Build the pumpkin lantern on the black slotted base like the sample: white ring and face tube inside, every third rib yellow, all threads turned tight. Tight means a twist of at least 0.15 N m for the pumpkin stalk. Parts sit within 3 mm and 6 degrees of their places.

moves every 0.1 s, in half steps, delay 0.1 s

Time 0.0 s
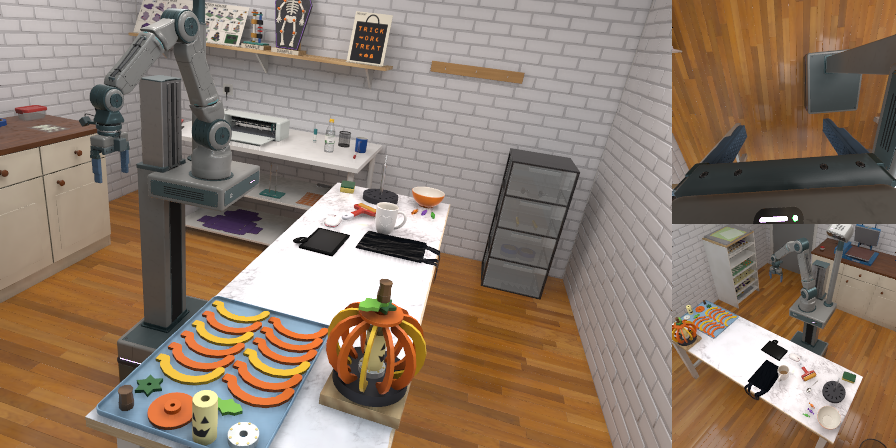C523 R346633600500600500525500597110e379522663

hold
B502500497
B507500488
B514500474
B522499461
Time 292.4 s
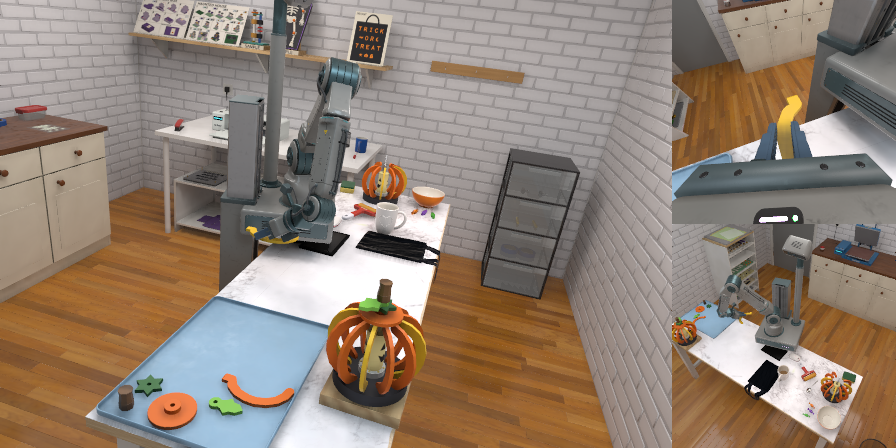C523 R463652564431557545555500584019e508541578

hold
hold
hold
B499500495
B497500486
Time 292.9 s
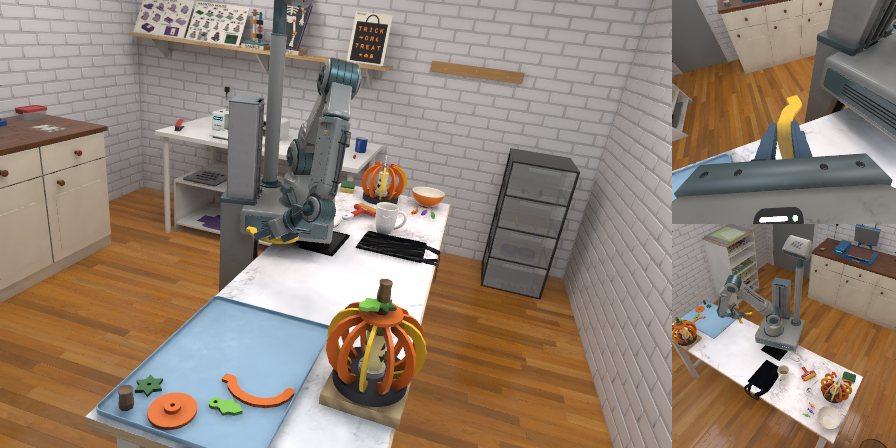C523 R463652564432557545555500583019e508541578

B495500475
B492500465
B490500457
B489501448
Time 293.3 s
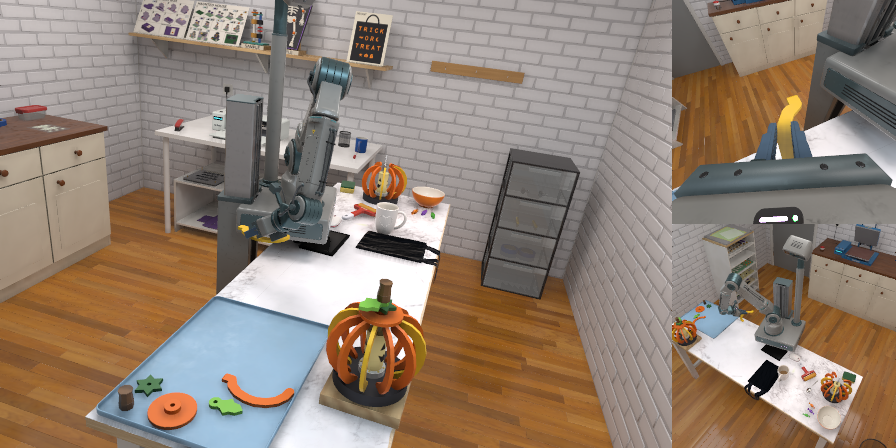C523 R454652565435557550561500579019e502541576

B487501441
B485501435
R498500501 B484501431
B484501425
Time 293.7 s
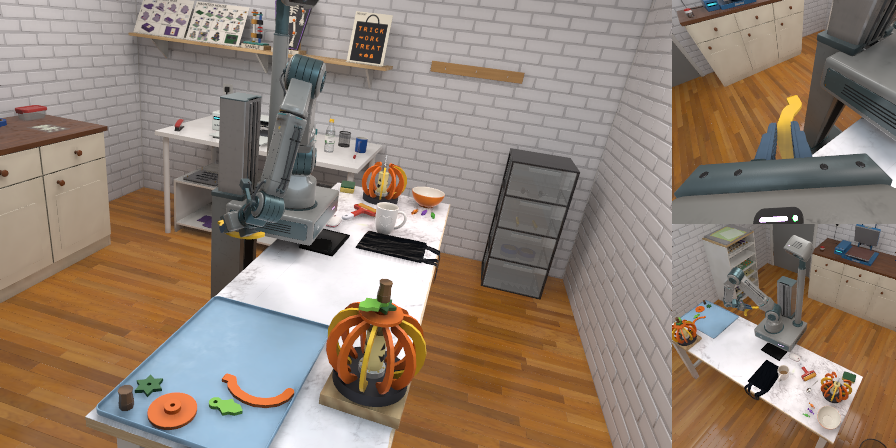C523 R435653571445557561575500567019e485541573

B483501421
B482502419
B481502418
B482502419
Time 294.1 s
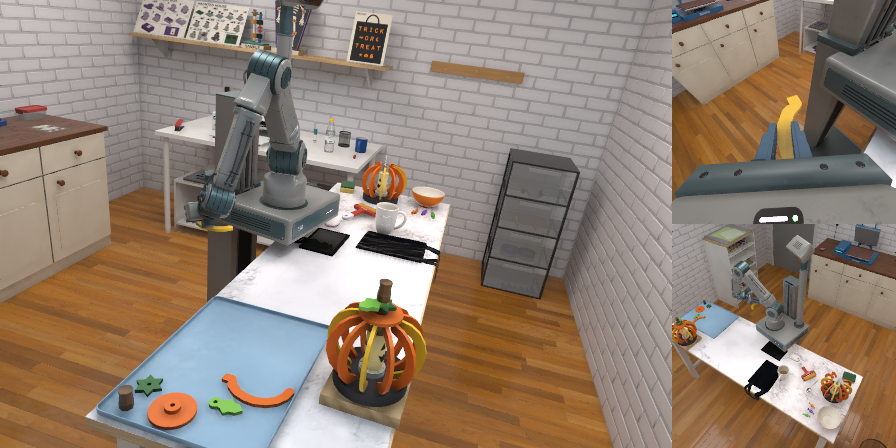C523 R412653583462557573588500547019e462541573

B483502421
B483502424
B483501429
B485501434
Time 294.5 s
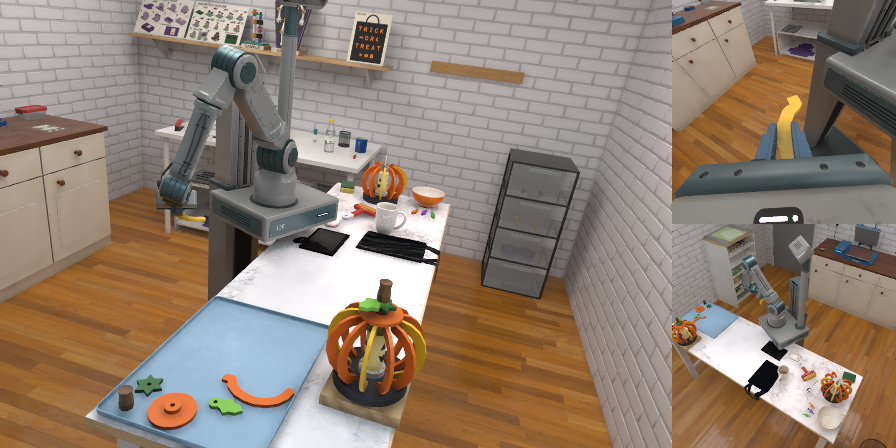C523 R393653601480557580597500525019e439541579

B487501439
B488501445
B489501454
B492501463
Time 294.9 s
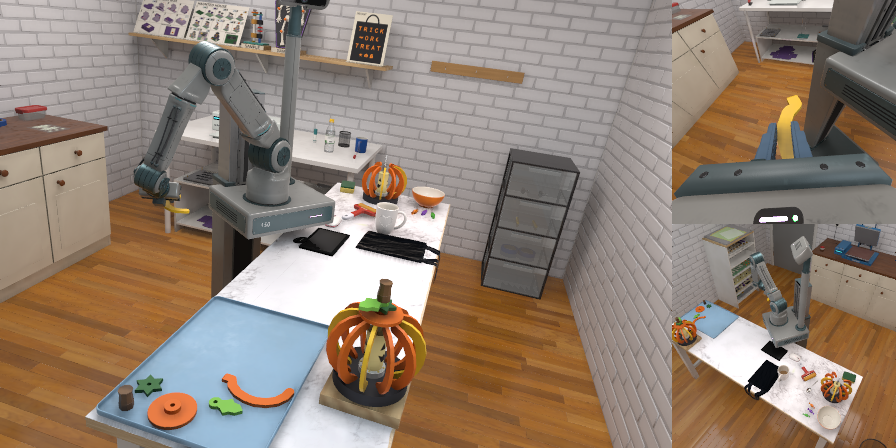C523 R382653616494557582600500507019e422541588

B494501472
B496501482
R501500498 B498501491
B497501498
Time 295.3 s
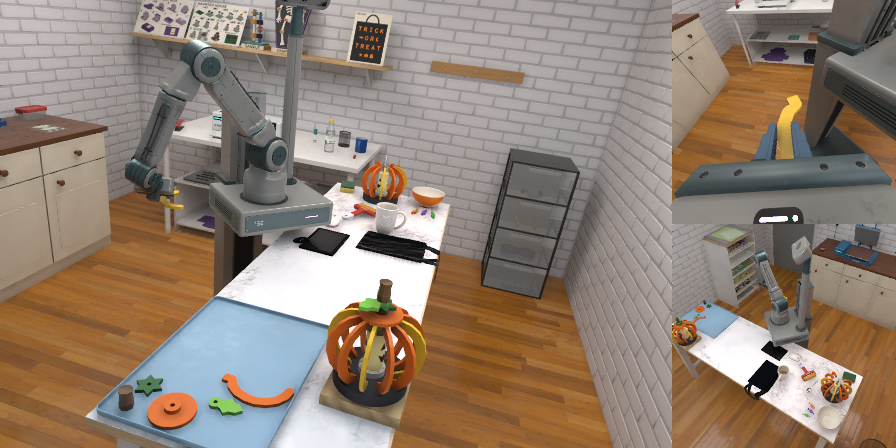C523 R378653624500557582600500500019e415541593

B491501499
B482501499
B472501500
B464500502
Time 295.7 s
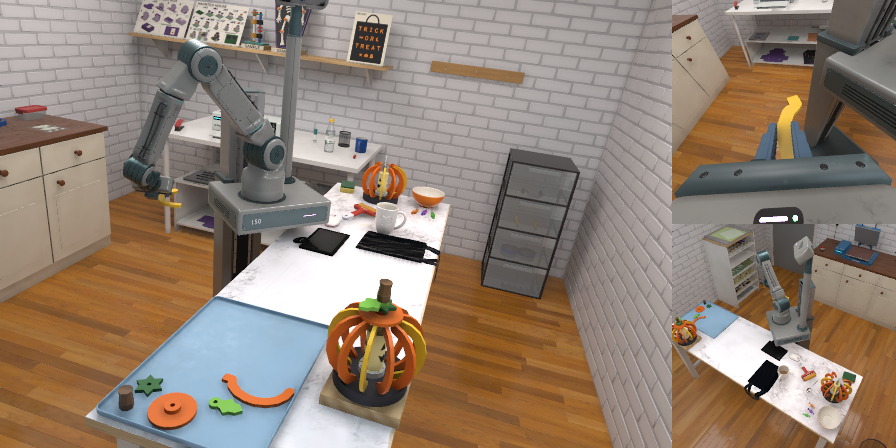C523 R375653629501557582600500499019e412541597

B457500503
B451500501
B445500499
B439500499
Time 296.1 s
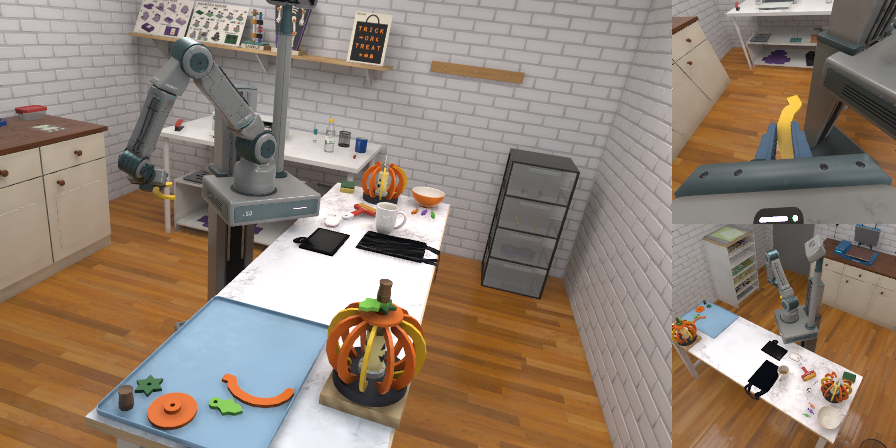C523 R364653646502557582600500498019e402541612

B435500498
B432500497
B431500497
B430500497
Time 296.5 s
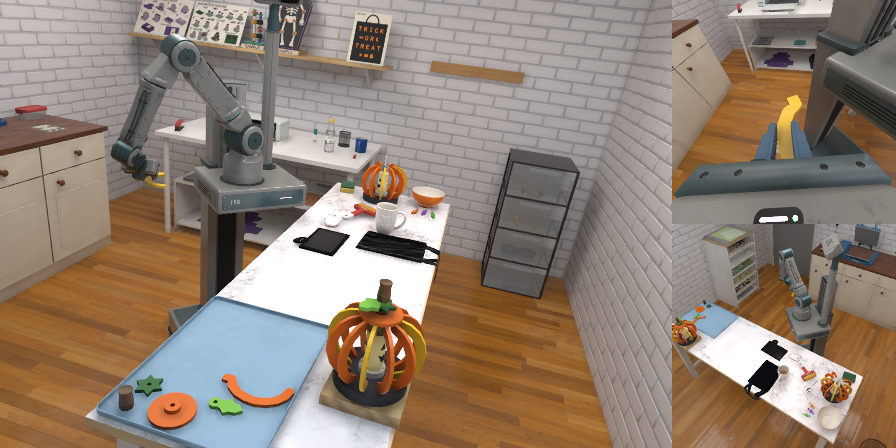C523 R349653671503557582600500497019e387541637

B430500497
B431500496
B433500496
B437500496
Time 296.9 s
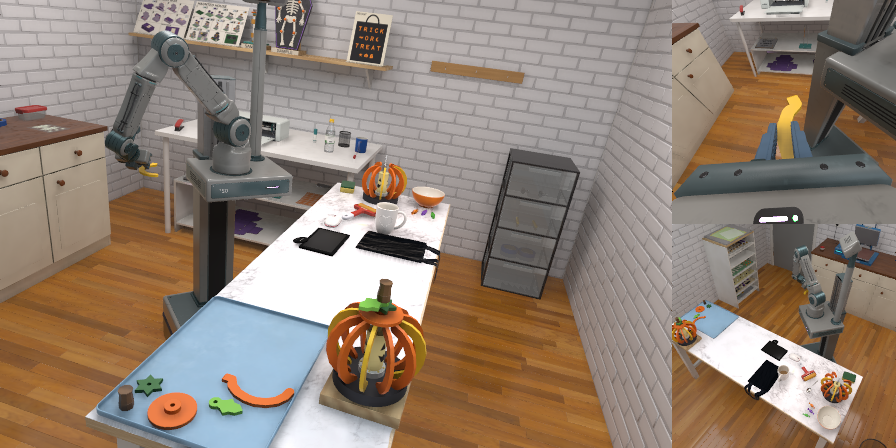C523 R334653698503557582600500496019e371541663

B442500496
B448500496
B454500497
B461500498
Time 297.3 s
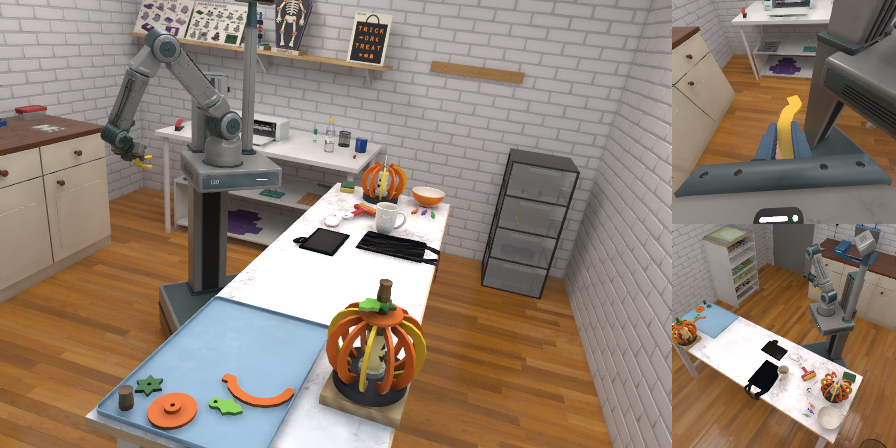C523 R322653720504557582600500495019e358541686

B469500498
B478500498
B486500499
hold
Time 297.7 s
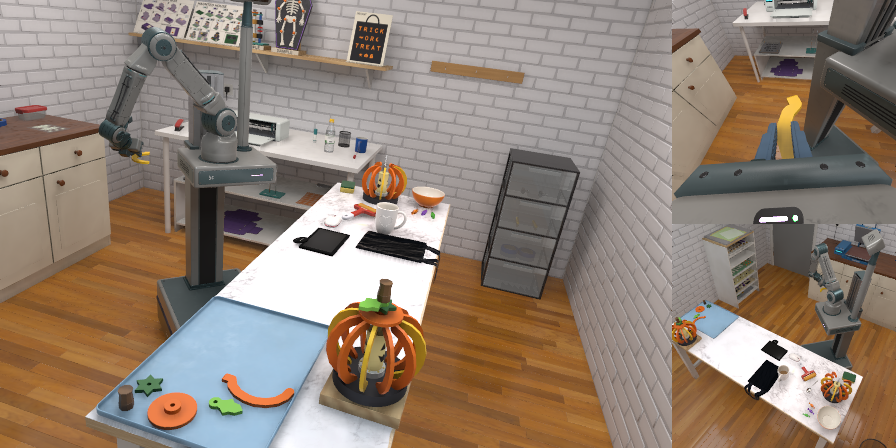C523 R315653731505557582600500494019e351541699

hold
hold
hold
hold
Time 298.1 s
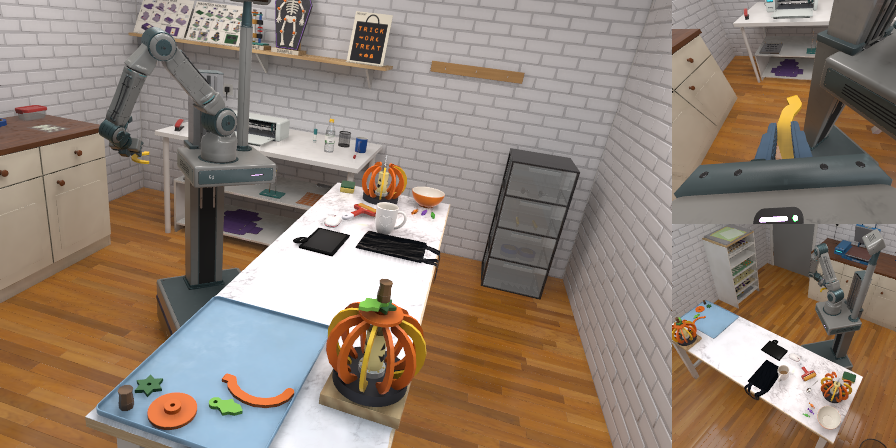C523 R315653731505557582600500495019e350541700

hold
hold
R521488483 B500500500
R545476465499500502500
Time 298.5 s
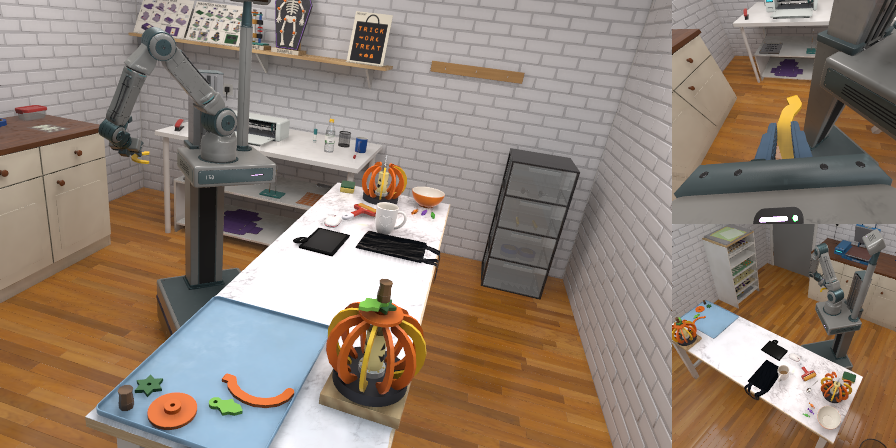C523 R316652732505557582600500494019e350541700

R569468449496500505500
R579462441493500509500
R584460438493498510500
R586460439490498514500
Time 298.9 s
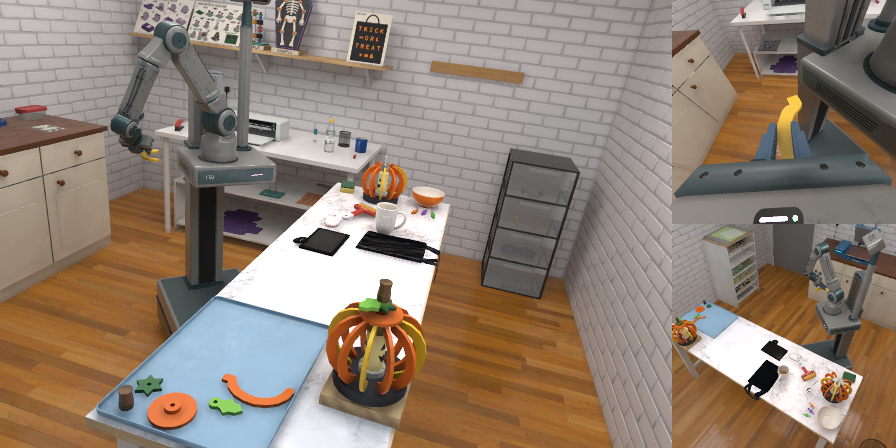C523 R330645720501560580600505495019e361534701

R586462439485498515500
R586462439483498516500
R589464444483498516500
R592466447483498516500
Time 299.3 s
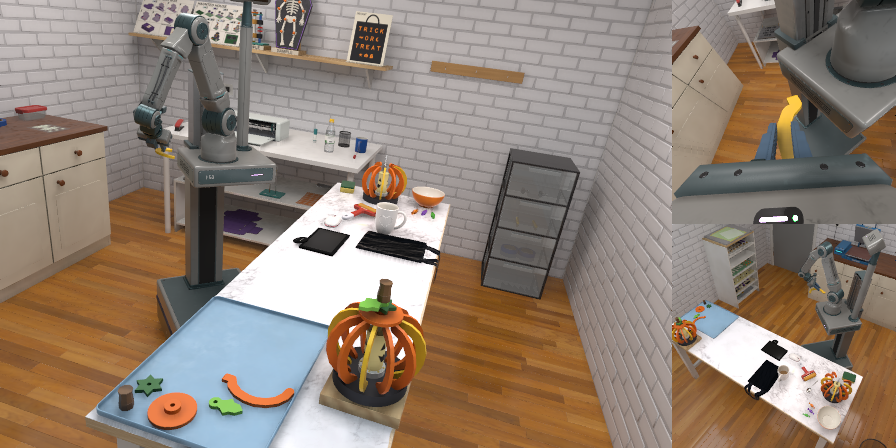C523 R349637707491568573599516497019e377526708

R595468452482498514500
R597470457480498513500
R602472462480498513500
R605474467478498511500
